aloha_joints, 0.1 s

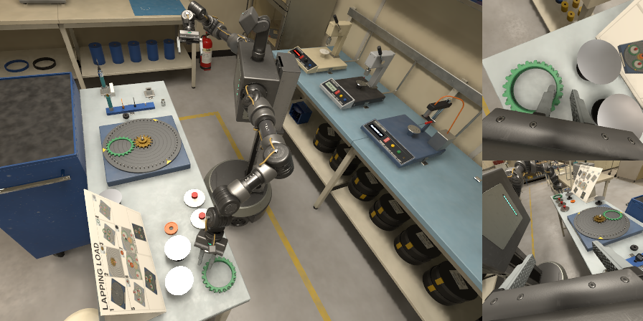R joints 73 61 -36 125 -64 44 -100, 389 -198 329, -12 87 -48, 99 16 4, 110. L joints 49 103 -73 79 -49 -10 -41, 273 877 65, 18 47 -87, 93 -36 0, 31. Torso joints 723. Base. Camera 306 1244 1093, -15 -65 -75, -99 6 14
[0.858, 1.804, -1.280, 1.383, -0.852, -0.173, -0.710, 0.28, 1.281, 1.071, -0.621, 2.184, -1.118, 0.773, -1.750, 1.00, 0.723, 0.000, 0.000, 0.000]

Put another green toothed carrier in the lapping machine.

[0.836, 1.773, -1.331, 1.363, -0.792, -0.176, -0.697, 0.28, 1.281, 1.071, -0.621, 2.184, -1.118, 0.773, -1.750, 1.00, 0.723, 0.000, 0.000, 0.000]
